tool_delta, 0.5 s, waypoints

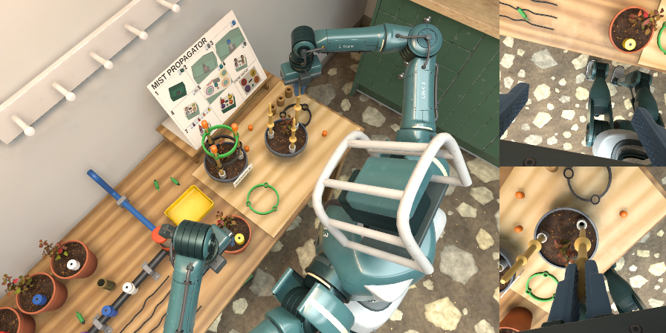R 91 929 709, 0 100 0, 96 0 27, 8. L -143 835 163, 0 100 0, 64 0 77, 110. Base. Camera 1258, -6 90 43, 100 7 0

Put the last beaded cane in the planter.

R508500548500500500492 L500500500 B500500500
